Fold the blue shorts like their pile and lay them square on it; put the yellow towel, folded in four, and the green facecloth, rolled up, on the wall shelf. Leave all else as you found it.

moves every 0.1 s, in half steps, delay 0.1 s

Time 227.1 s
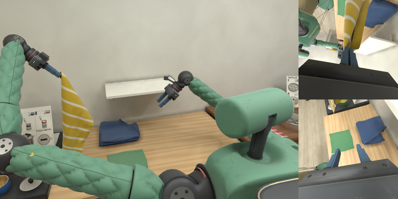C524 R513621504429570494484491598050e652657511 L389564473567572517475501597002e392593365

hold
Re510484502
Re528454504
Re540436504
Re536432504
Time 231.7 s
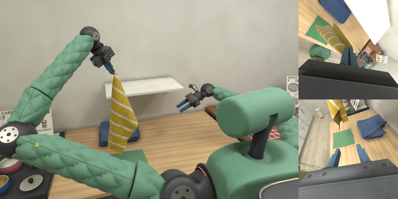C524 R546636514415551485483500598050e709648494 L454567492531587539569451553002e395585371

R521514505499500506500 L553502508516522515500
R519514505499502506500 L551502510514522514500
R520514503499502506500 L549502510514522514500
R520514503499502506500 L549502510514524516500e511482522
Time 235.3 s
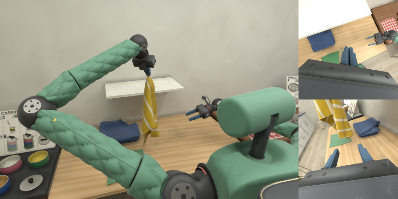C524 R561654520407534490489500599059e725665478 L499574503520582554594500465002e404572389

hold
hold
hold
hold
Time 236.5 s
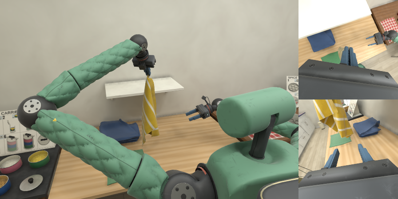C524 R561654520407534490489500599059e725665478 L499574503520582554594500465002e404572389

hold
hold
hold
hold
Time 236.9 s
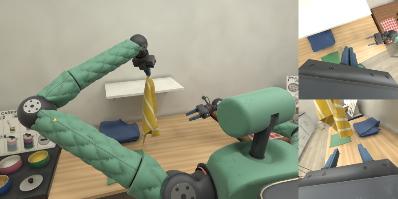C524 R561654520407534490489500599059e725665478 L499574503520582554594500465002e404572389

hold
hold
hold
hold
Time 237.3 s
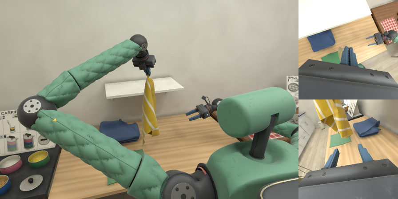C524 R561654520407534490489500599059e725665478 L498574503520582554594500465002e404572389

hold
hold
hold
hold
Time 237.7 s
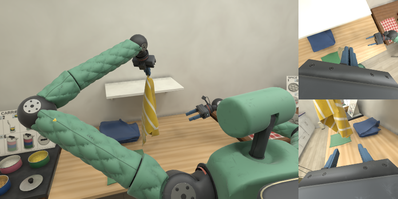C524 R561654520407534490489500599059e725665478 L498574503520582554594500465002e404572389

hold
hold
hold
hold
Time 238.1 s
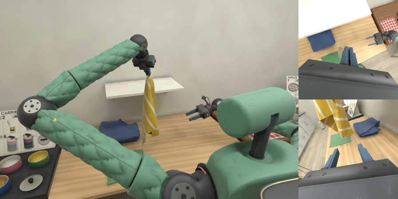C524 R561654520407534490489500599059e725665478 L499574503520582554594500465002e404572389

hold
hold
hold
hold
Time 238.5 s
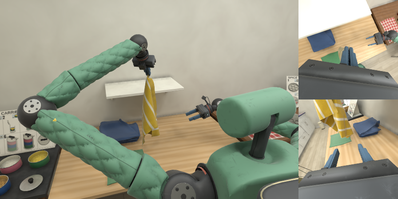C524 R561654520407534490489500599059e725665478 L499574503520582554594500465002e404572389

hold
hold
hold
hold
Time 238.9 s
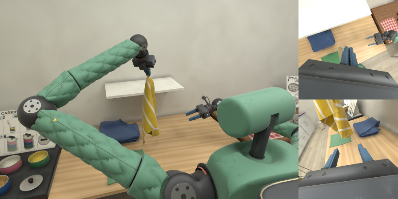C524 R561654520407534490489500599059e725665478 L498574503520582554594500465002e404572389

hold
hold
hold
hold
hold
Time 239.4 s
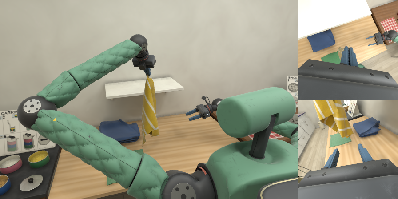C524 R561654520407534490489500599059e725665478 L499574503520582554594500465002e404572389

hold
hold
hold
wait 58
R501496496 L502496498500504500500
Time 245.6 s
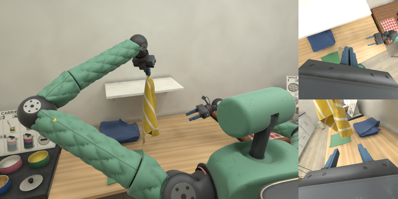C524 R561654520407534490489500599059e725665478 L499574503520582554594500465002e404572389

R501494496 L502496498500506500500
R501490494500500502500 L502498498500510500500
R499488494 L502498498500514500500
R499486492500500502500 L504496501500520500500
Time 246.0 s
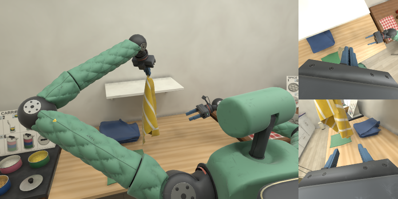C524 R561653519406533489489500599059e725665478 L499574503524582552591500459002e404574390

R497484491 L504496503502522500500
R497484491499500504500 L504498501500522500500
R497484491501500504497 L504498501500522500500
R497484491e495498505 L504496501500522500500e501508516
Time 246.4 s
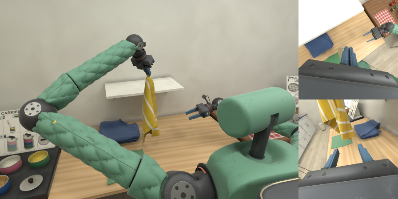C524 R560650518406532489489500599059e725665479 L499574504532582548583500445002e403576392

R497484491500500502500e497496506 L504496501500522500500
R498484489 L504496501500524500500
R498486489500500502500 L504498501500524500500
R496484489499500504500 L504498503500522500500
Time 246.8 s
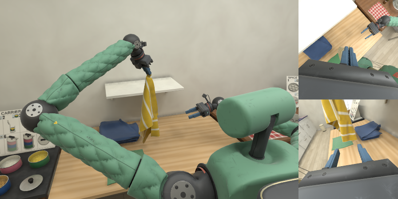C524 R559647516405530489489500599056e725663479 L499574505539582542573500432002e403578394

R494484489 L506496501500522500500
R496484489499500504500 L506498501500522500500
R496486489 L504496503500524500500e506504523
R496486487502500502500 L504496501500524500500
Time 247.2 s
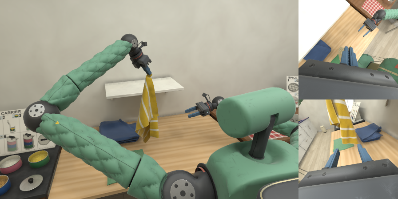C524 R558645514405528489489500599056e725664480 L500574506545582535561500421002e403580397

R494486487502500502497 L506496501500522500500
R494486489499500504500 L506498501500522500500
R494486489 L506498503500522500500
R492486489500500502500 L506498503500522500500
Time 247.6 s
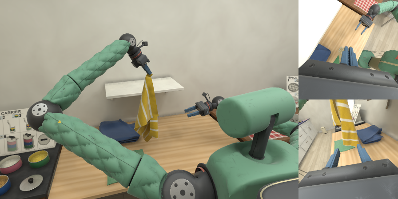C524 R557642512404526489489500599053e724663480 L500574507550582528549499413002e403581399

R492486487500500502500 L504496501502522500500
R492486487499500504500 L504496501502524500500
R492486487 L504496501500522500500e512502528
R490488486501500504500 L506496501500522500500
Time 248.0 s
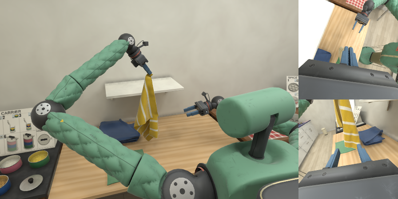C524 R554640510404525489489500599053e723663481 L501574508554582519533500406002e405582404

R490488486501500504497 L506496501500524500500
R492488487 L506496501500524500500
R492488487500500502500 L504498503500522500500
R490488486 L504498501500522500500
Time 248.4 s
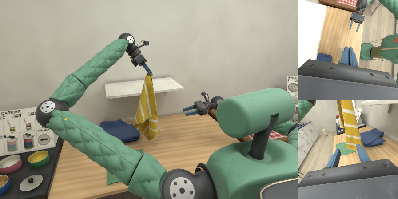C524 R552638508403523489489500599050e722663482 L501574508557582510517500401002e406583409

R488490486500500502500e489500508 L504496501500522500500e515500531
R490490488e489500508 L506496501500520500500
R494490489500500502500e491502507 L504496499500516500500
R495492491500500502500 L504498499500512500500
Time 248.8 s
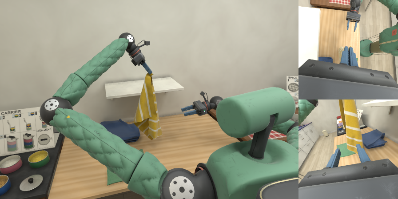C524 R550637506403522489489500599050e721662483 L502574509558582502504500400002e408583412

R497494493 L504498499500508500500
hold
hold
hold
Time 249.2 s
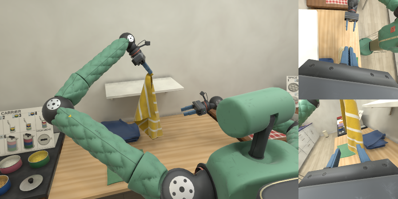C524 R549636505403521489489500599050e720661484 L502574509558582499499500400002e409583414

hold
hold
hold
hold
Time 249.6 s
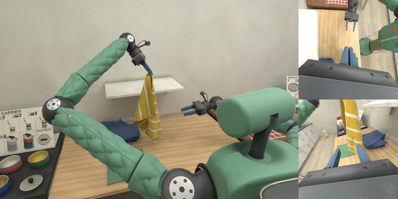C524 R549636505403521489489500599050e720661484 L502574509558582499499500400002e409583414

hold
hold
hold
hold
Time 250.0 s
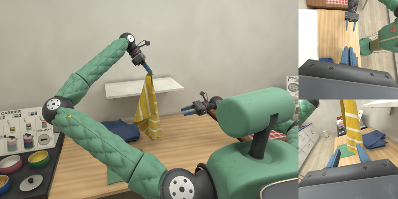C524 R549636505403521489489500599050e720661484 L502574509558582499499500400002e409583414

hold
hold
hold
hold
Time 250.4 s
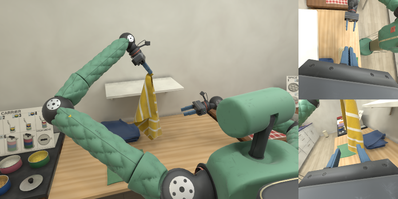C524 R549636505403521489489500599050e720661484 L502574509558582499499500400002e409583414

hold
hold
hold
hold
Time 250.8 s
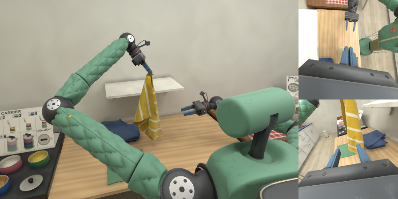C524 R549636505403521489489500599050e720661484 L502574509558582499499500400002e409583414

hold
hold
hold
hold
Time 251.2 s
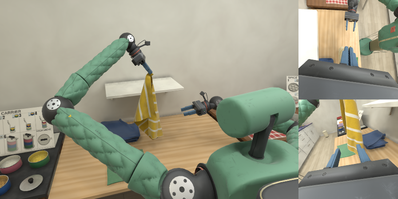C524 R549636505403521489489500599050e720661484 L502574509558582499499500400002e409583414

hold
hold
hold
hold
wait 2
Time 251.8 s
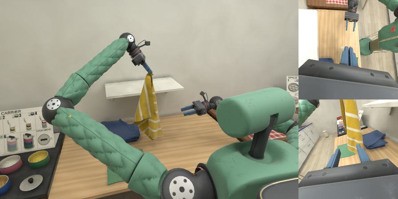C524 R549636505403521489489500599050e720661484 L502574509558582499499500400002e409583414

hold
hold
hold
hold
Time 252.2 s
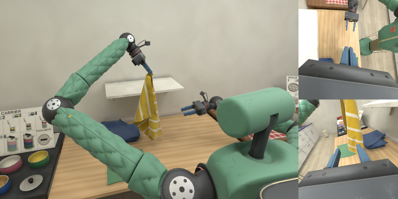C524 R549636505403521489489500599050e720661484 L502574509558582499499500400002e409583414

hold
hold
hold
hold
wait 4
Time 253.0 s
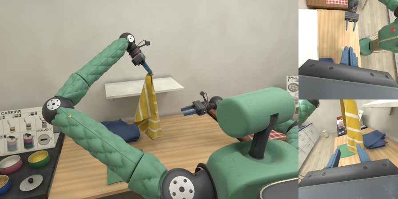C524 R549636505403521489489500599050e720661484 L502574509558582499499500400002e409583414

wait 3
R493496495
R483492491500502502497
R470488487
R462486486500504502500
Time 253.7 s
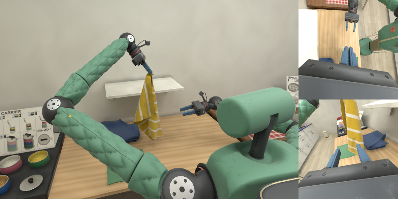C524 R546635504403520490490500599047e718660486 L502574509558582499499500400002e409583414

R456484483500506500500
R452482482502506502500e465472531
R451482480502506502500
R452484482500506502496
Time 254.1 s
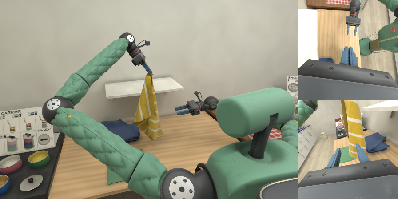C524 R537633501402519493493500600047e713655490 L502574509558582499499500400002e409583414

R454484483
R452482482500504502500
R452482480500506502500
R454484481500506502497
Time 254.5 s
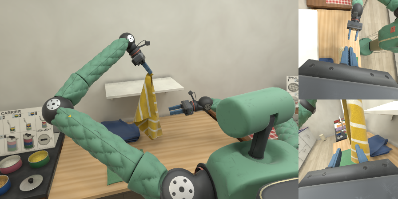C524 R527630498402518496496500600043e704650496 L502574509558582499499500400002e409583414

R454484483500506500500
R458486483500506500500
R468488487502504502500
R480490489e474506510
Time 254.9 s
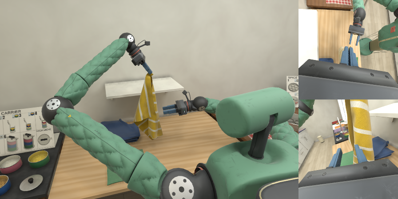C524 R518627495402518501501500600040e693651501 L502574509558582499499500400002e409583414

R491492494
hold
L503496496
hold
hold
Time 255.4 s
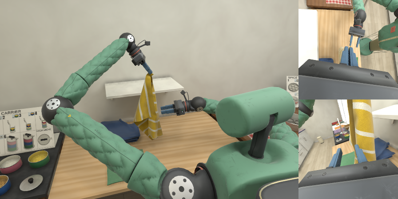C524 R515627494401517501501500600040e690652503 L502574509558582499499500400002e409583414

hold
R499498496
R493498493
R485500492
R481500493
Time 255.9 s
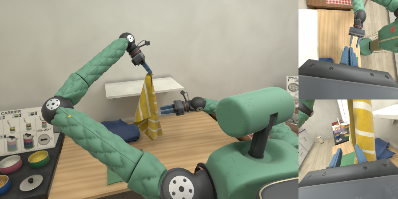C524 R514627494401517501501500600040e688652503 L502574509558582499499500400002e408583414

R477502494
R477506494
R476508496
R480510497500502500496
